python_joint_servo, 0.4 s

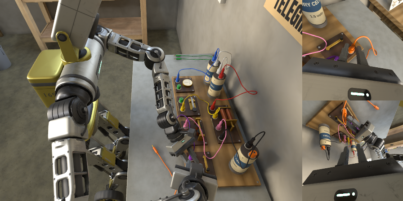R joints 19 69 2 96 -66 88 -57, 425 -348 258, 26 70 -67, -94 34 0, 24. L joints 77 -14 -110 69 33 -36 70, 461 -267 89, 49 -61 -62, -77 -64 2, 24. Torso joints 412. Base. Camera 291 -582 845, 1 66 -75, 100 -4 -2
right.servo_j([0.329, 1.208, 0.032, 1.679, -1.160, 1.530, -0.989])
right.gripper.move(0.024)
left.servo_j([1.350, -0.252, -1.913, 1.211, 0.583, -0.633, 1.217])
left.gripper.move(0.024)
torso.move(0.412)
base.move(0.000, 0.000, 0.000)

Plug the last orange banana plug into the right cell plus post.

right.servo_j([0.468, 1.147, -0.120, 1.703, -1.183, 1.652, -1.101])
left.servo_j([1.474, -0.037, -1.738, 1.591, 0.693, -0.910, 1.436])
torso.move(0.411)
